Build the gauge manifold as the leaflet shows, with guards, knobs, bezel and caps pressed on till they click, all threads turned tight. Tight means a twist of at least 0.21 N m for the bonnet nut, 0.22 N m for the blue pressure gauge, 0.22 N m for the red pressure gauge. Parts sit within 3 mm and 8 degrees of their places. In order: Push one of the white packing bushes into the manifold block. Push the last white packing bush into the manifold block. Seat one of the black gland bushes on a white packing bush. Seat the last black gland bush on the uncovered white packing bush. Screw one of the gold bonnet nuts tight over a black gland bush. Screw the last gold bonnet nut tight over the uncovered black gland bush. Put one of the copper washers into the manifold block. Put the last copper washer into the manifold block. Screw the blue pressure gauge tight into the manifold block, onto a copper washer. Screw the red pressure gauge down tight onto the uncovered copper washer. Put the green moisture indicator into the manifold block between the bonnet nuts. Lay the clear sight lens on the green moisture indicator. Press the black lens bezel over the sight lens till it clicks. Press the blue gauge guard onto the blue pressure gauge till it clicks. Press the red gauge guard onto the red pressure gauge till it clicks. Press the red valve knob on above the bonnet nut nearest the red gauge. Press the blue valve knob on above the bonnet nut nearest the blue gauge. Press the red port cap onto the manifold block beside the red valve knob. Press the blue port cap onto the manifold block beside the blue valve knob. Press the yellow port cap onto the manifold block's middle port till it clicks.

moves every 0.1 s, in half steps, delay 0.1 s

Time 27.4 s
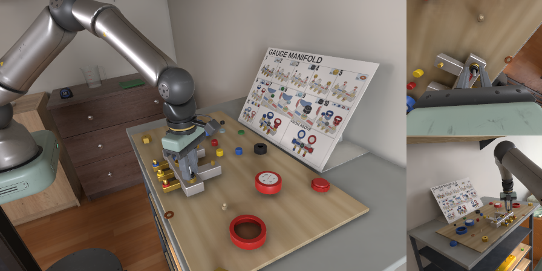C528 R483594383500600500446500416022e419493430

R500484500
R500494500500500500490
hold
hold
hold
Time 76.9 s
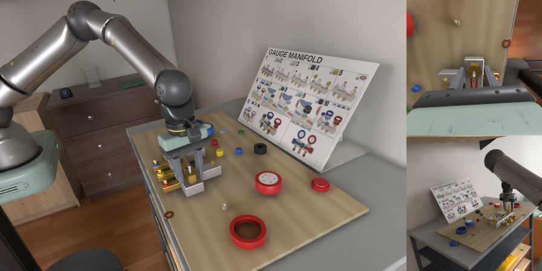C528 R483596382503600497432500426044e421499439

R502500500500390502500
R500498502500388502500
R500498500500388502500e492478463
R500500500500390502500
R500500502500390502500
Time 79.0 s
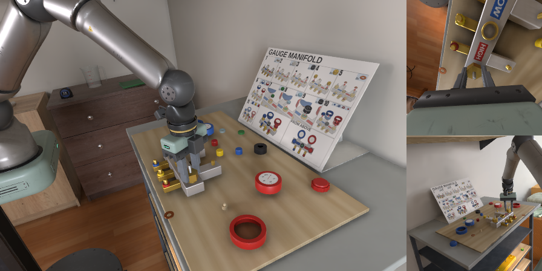C528 R483596382500600500570500572032e414486410

R500500500500596500500
R500500500500610500500
R500500500500612500500e511512539
R500500500500612500500
R500500500500612500500
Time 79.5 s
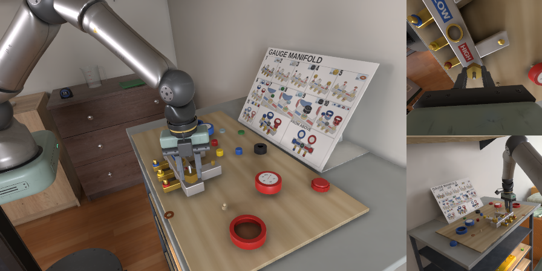C528 R483596382500600500597500474031e416489419

R500500498500612500500e512514536
R500500498500612500500
R500500500500612500500
R500500500500612500500
R498500500500612500500e510524537
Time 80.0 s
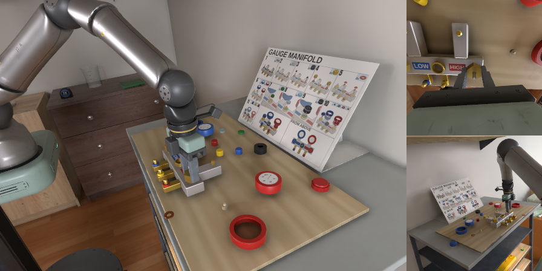C528 R483596382500600500533500406031e419493428

R498500500500612500500
R498500500500612500500
R500500500500612500500
R500500500500612500500e511526531
R500500500500612500500
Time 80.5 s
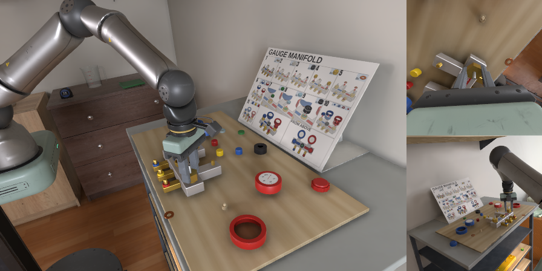C528 R483596382500600500425500434031e422500437

R500500500500612500500
R500500500500612500500e509530527
R500500500500612500500
R500500500500612500500
R500500500500612500500e510530523
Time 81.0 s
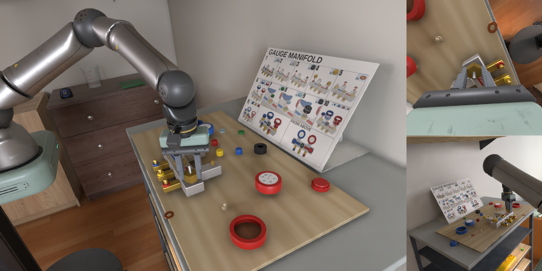C528 R483596382500600500403500525031e424507444

R500500500500612500500
R500500500500612500500
R500500500500608500500e507528515
R500500500500582500500
R500500500500552500513
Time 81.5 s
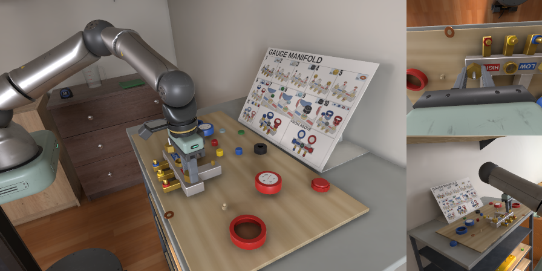C528 R483596382500600500467500594031e426515448

R500500500500524500500
R500500500500508500500
hold
R500500500500492500500
R500500500500452500500e499492494
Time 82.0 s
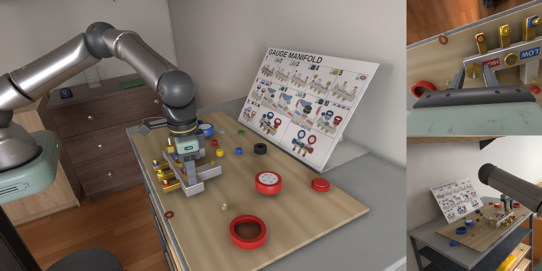C528 R483596382500600500471500596044e426515449

R500500500500410500500
R500500500500392500500e494476487
R500500500500388500500
R500500500500388500500
R500500498500390500500e493474481
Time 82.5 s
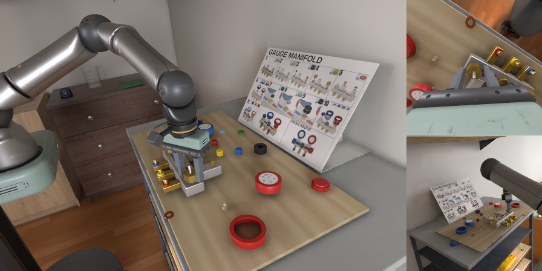C528 R483596382500600500403500524044e424508444

R498500500500390500500
R500500500500390500500
R500500500500388500500e492476477
R500500500500388500500
R500500500500390500500
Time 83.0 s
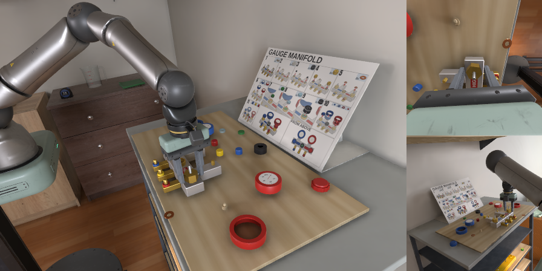C528 R483596382500600500433500426044e422501438

R500498500500390500500e491476473
R500500502500390500500
R500500500500388500500
R500500498500388500500e491480471
R500500500500390500500
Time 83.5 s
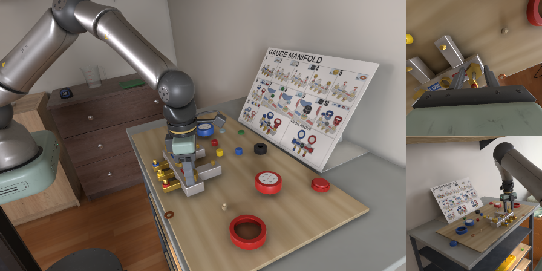C528 R483596382500600500522500402044e419494429

R500500500500390500500
R500500498500390500500
R500500500500390500500e491484471
R500500502500388500500
R500500502500390500500
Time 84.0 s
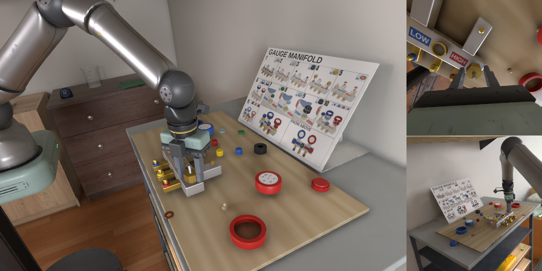C528 R483597383500600500596500473044e417490420

R500500498500390498500
R500500500500390500500e489490469
R500498500500394500500
R500500500500412500500
R500500498500438500480
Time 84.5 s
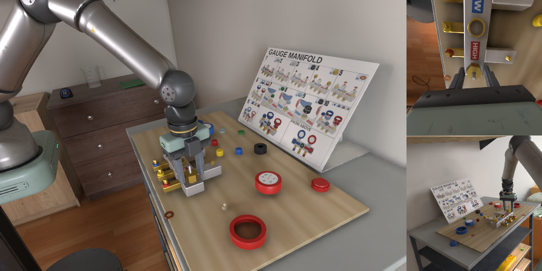C528 R483596382500600500572500569039e414487411

R500500502500468500500
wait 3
R500500502500500500490
hold
hold
R500500502500548500500
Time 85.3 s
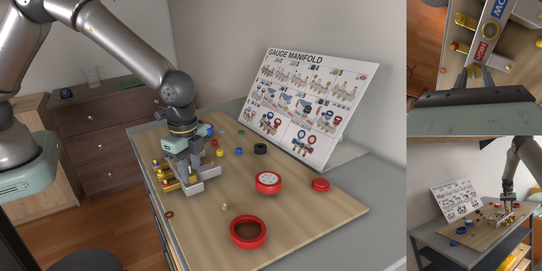C528 R483596382500600500566500575031e414487410

R500500502500594500500
R500500502500608500500
R500500502500610500500
R500500502500612500500
R500500502500612500500e511512539
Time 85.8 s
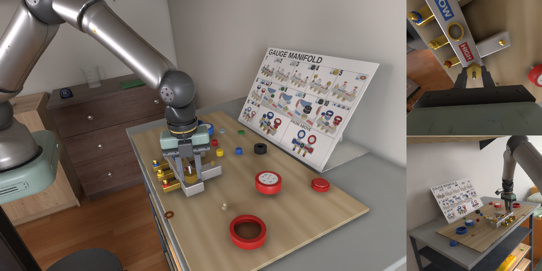C528 R483596382500600500599500487031e416489417

R500500502500612500500
R500500502500612500500
R500500500500610500500e510518537
R502500500500610500500
R502500500500610500500
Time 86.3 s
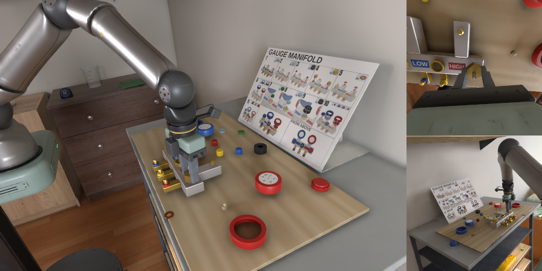C528 R483597382500600500537500407031e419493427

R502500500500610500500
R502500500500610500500e510524535
R502500500500610500500
R502500500500610500500
R500500498500610500500e511526531
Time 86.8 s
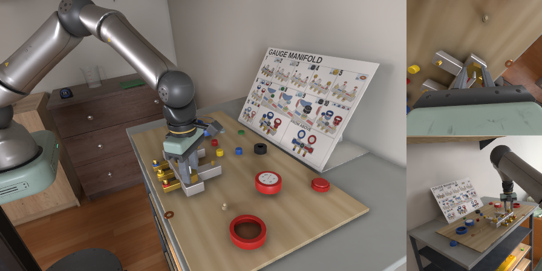C528 R483597383500600500429500429031e421499436

R500500498500610500500
R500500498500610500500
R500500498500610500500e510530525
R500500498500610500500
R500500498500610500500
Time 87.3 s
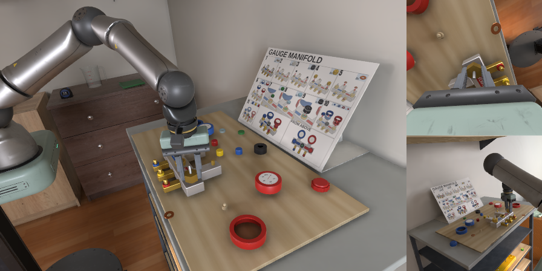C528 R483597383500600500401500517031e424506443

R500500498500606500500e507528519
R500500498500580502500
R498500498500552500513
R498500498500526500500
hold
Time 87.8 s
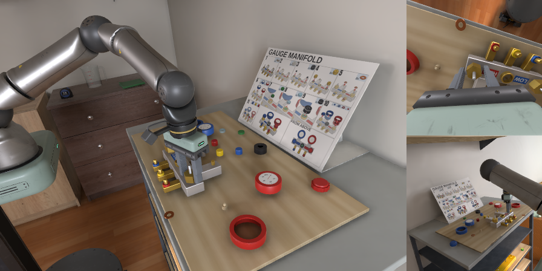C528 R483597382501600500432501573044e425511446

hold
R500500500500492502500
R500500500500454502500
R500500500500414500500e496482487
R500500500500398500500
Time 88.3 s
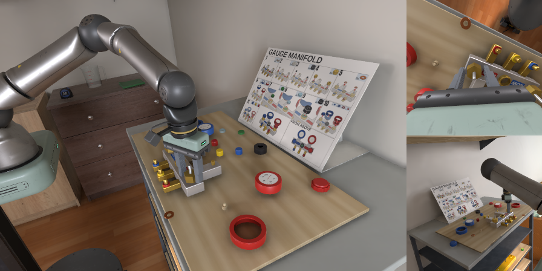C528 R483597382500600500407500537044e424509445

R500500502500394500500
R500498500500394500500e492474479
R498500498500394500500
R500502500500394500500
R500498498500396500500e494478477
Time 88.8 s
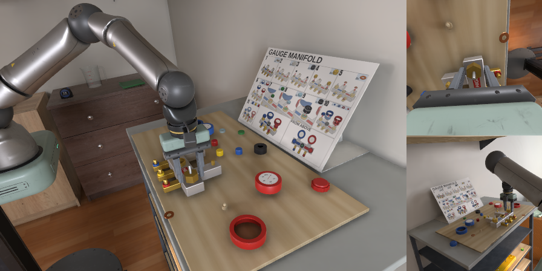C528 R483597382500600500420500440044e422501438

R500500502500394500500
R500500502500394500500
R500500500500394500500
R500500500500394500500e493482473
R500500500500394500500
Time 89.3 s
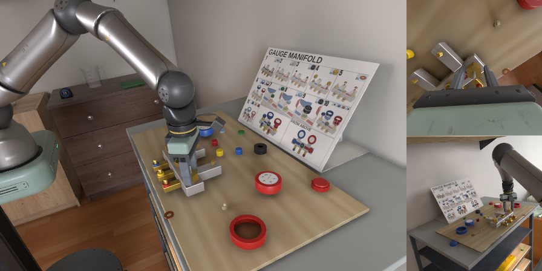C528 R483597382500600500510500400044e420495431

R500500500500396500500
R500498498500396500500
R500500500500394500500e491486471
R500500500500394500500
R500500500500394500500
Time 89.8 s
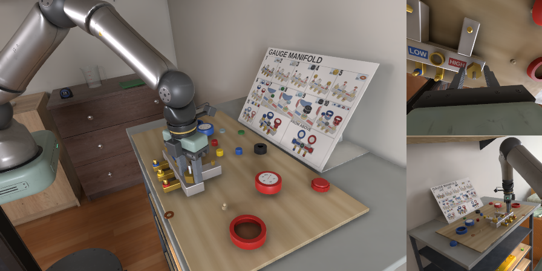C528 R483597382500600500590500456044e417490422

R500498500500394500500
R500500500500398500500
R500500500500418500500e495494481
R500500500500440500476
R500500502500468500500
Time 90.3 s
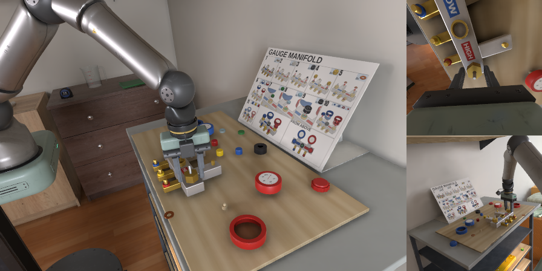C528 R483597383500600500595500531031e415488414

R500500498500490500500
hold
hold
hold
R500500498500546500500
R500500498500592500500
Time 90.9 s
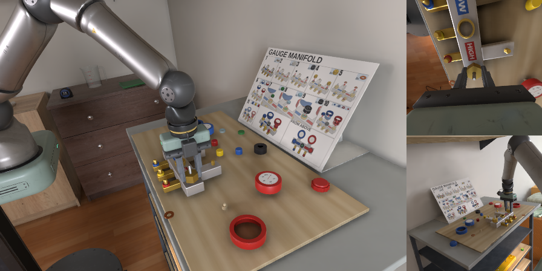C528 R483597383500600500600500509031e415488415

R500500498500606500500
R500500498500606500500e511514539
R500500498498608500500
R500500498498608500500
R500500498498606500500
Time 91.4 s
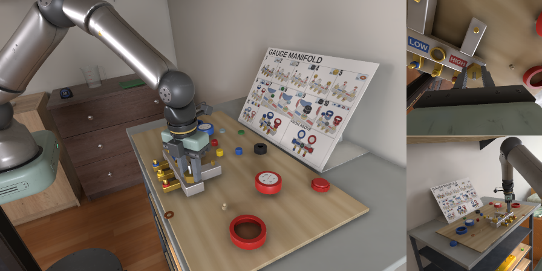C528 R483597382500600500568500426031e418491424

R500500498500606502500
R500500500500606502500e512522536
R500500500500606500500
R500500500500606500500
R500500500500604502500
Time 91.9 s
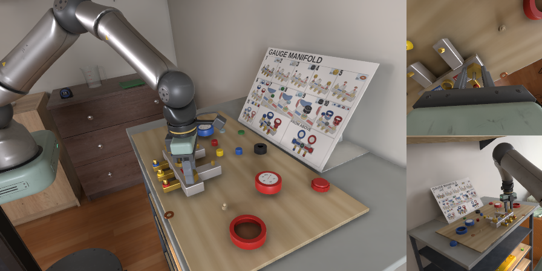C528 R483597382501600500472500404031e420497433

R500500500500604502500e511528531
R500500500500606500500
R500500500500606500500
R500500500500606502500e509528527
R500500500500606500500
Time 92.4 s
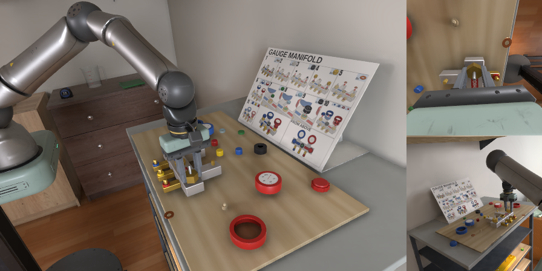C528 R483597382500600500401500483031e423504440

R500500500500602500500
R500500500500588500500e507526519
R500500500500574500500
R500500500500558500500
R500500500500544500500
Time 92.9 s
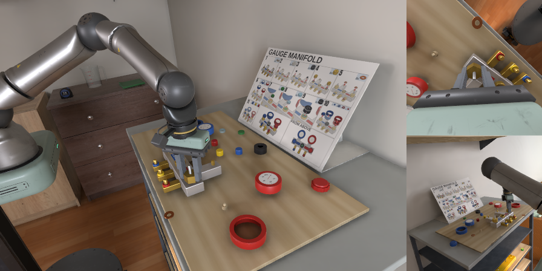C528 R483597382500600500415500552031e425509445

R500500500500534500500
R500500500500526500500
R500500500500516500500
hold
hold
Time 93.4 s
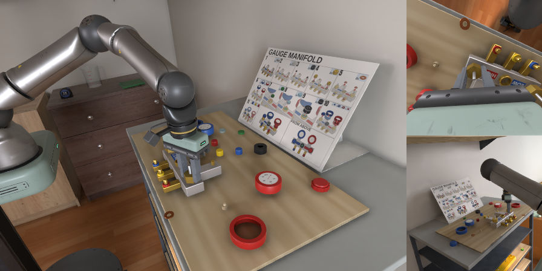C528 R483597382500600500423500564031e425510446

R500500500500502500517
hold
hold
hold
R500496500
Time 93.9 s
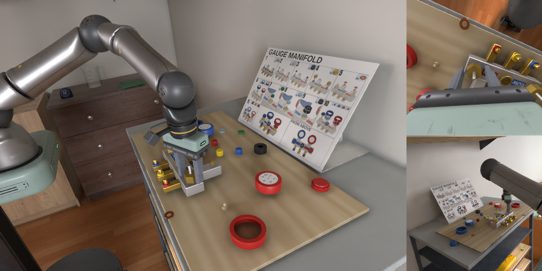C528 R483597382500600500424500564048e425510446

R500478500
R500458498500496500500e492484501
R492454487500474500500e490476491
R483466474500450500496e490468479
R475492462500428500500e494470466
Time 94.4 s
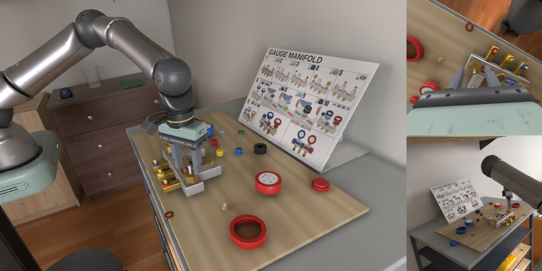C528 R481588378500600500409501541044e423505444

R472518454500412500497e499478460
R470532452500408502500e502484455
R470536452500408502500e502484453
R472542454500408500500e504490451
R472546456500414500496e504494453
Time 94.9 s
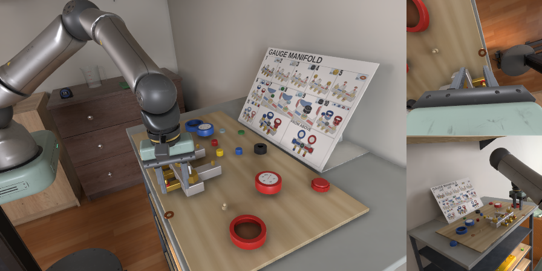C528 R473596366500600500407500464041e423500431

R478538467500434500500e503498461
R486528478500456500500e504500473
R492516489500478500500
hold
hold
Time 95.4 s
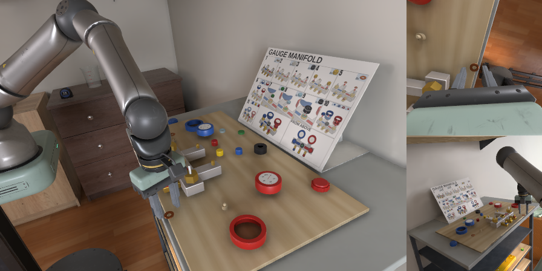C528 R470603361500600500426500433037e424500425

hold
R502500500500500500500
hold
R500500500
hold
R500502500
R500514500
R500524500
R502518500
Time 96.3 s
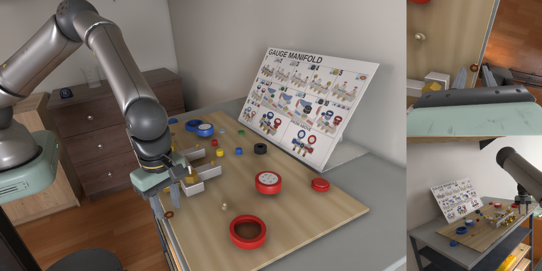C528 R470605361500600500426500433037e424501424

R502504500500500500482
R500500500
hold
R500500500500500500495
R500498502500500500495
R503480506
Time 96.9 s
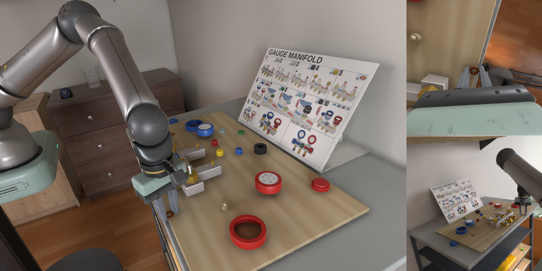C528 R470606361500600500426500433023e425501424

R508458513500498500500
R523436529500492500500
R537424549500488500500
R547424563500486500500e480480538
R555434570500484500500e486492539
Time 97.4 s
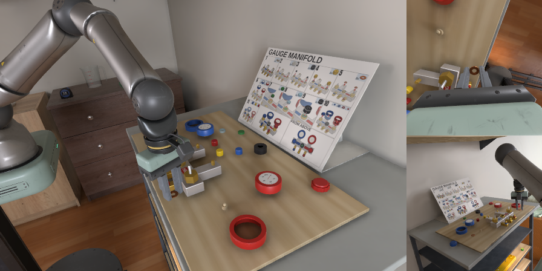C528 R478589371500600500431500427023e419495431

R562462581500482500500
R566490588500480500500
R563522585500480500500
R555542574500484500500
R539544550500488500500
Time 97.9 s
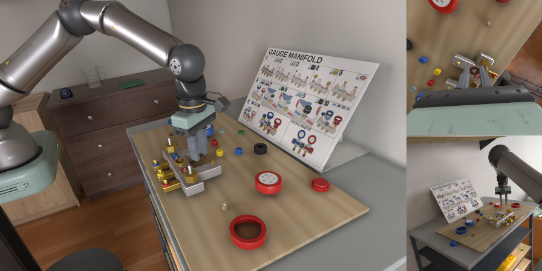C528 R495589394499600500445499416023e422501438

R523536530502492498500
R511520514
R503506504500500500500
hold
hold
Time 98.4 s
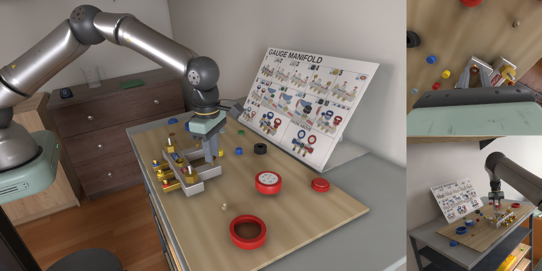C528 R498594398500600500448500415023e423504439

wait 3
R502502500
R502506498
R502506498
R500506500
R500510500
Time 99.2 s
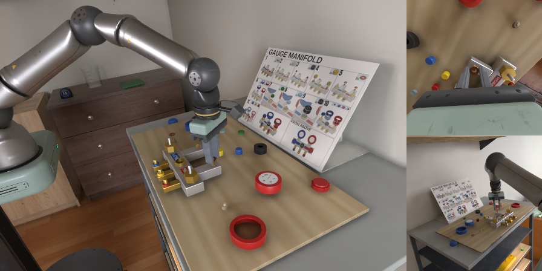C528 R498595398500600500448500415023e424505439

R500512500
hold
R500502500
hold
hold
R500510500e503508506
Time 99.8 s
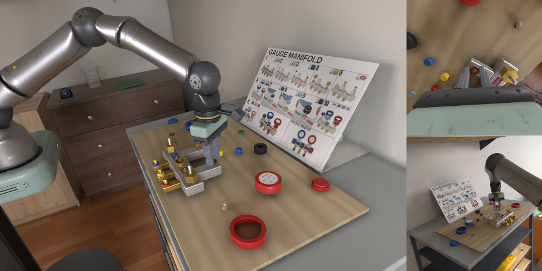C528 R498596397500600500448500415023e424505439

R500518500e505512507
R500514500
R500502500500500500511
hold
R500496500
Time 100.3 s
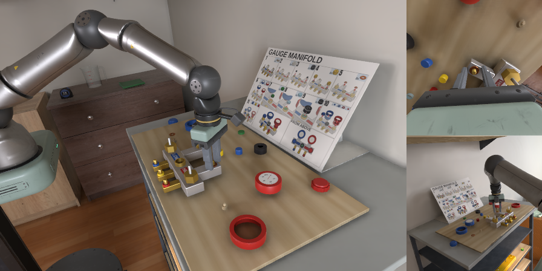C528 R498599398500600500448500415034e425507440

R498480502
R494464511500498500500
R477470543500490500500
R458486576500482500500
R449496594500480500500e450460561
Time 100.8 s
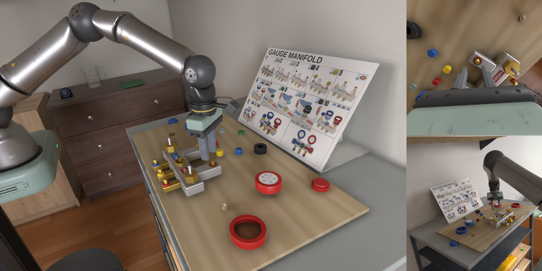C528 R493593407500600500454500411034e419499446

R445500597500480500503e446464562
R446506599500478500500
R446510599500478500500
R446514599500480502500
R446516599500480502500
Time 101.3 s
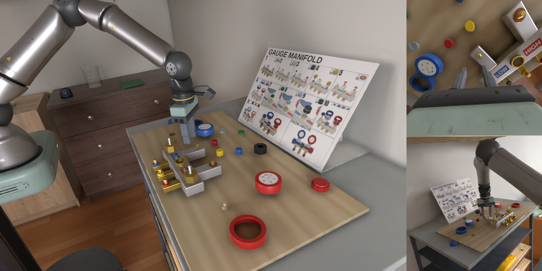C528 R476595437500600500475500403037e404490460

R445518597500478500500e451486545
R447518596500478500500
R449520592500480500500
R453522583500482500500
R464522565500486500500
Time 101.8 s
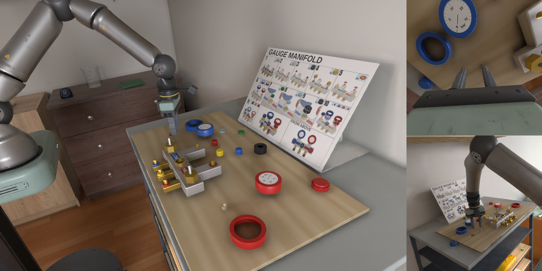C528 R463600460501600500493500400037e392487470

R477518543500492502500
R489512520500496502500
hold
hold
hold
hold
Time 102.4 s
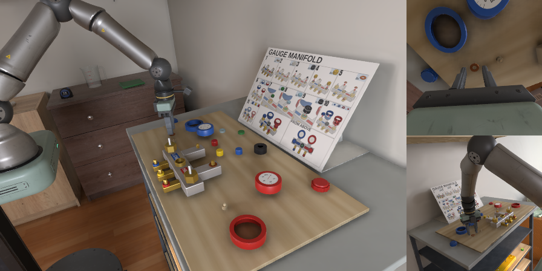C528 R460603466500600500497500400037e390488473

R500512500
R502524500
R502520498e506512509
R500506498500500500482
hold
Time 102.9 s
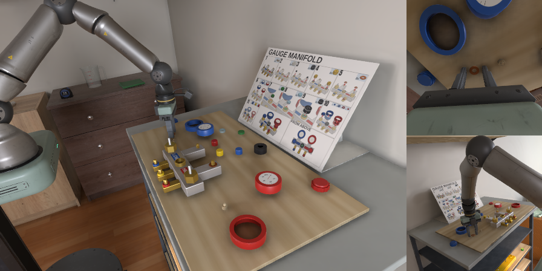C528 R460606465500600500497500400022e391490474

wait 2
R502498500500500500495
R507488491
R514474477
R527466455
R540464434
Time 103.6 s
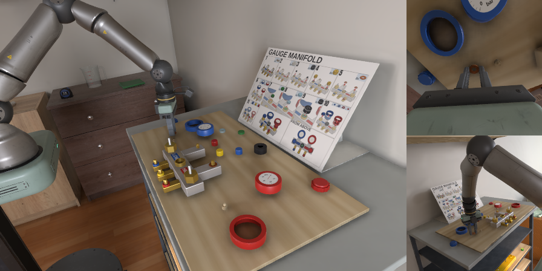C528 R464601460500600500497500400022e393488471

R548468423
R553472416
R554478412e542512462
R554482412e543516464
R551488418
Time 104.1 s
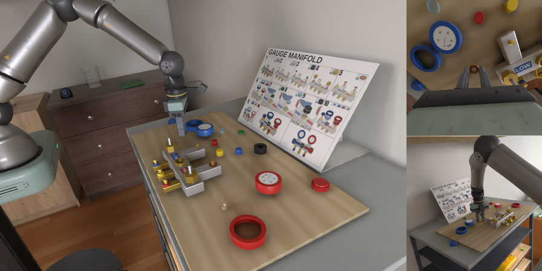C528 R478594437499600500497500400022e404490459

R548494425
R537500441
R524502461
R511500482500500498500
hold
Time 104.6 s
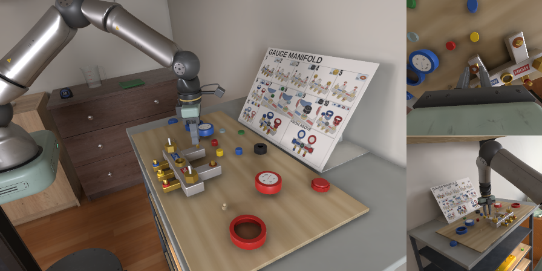C528 R487594423500600500497500400022e412493452

R500500500
hold
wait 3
R498502500
R496504501
R498506502
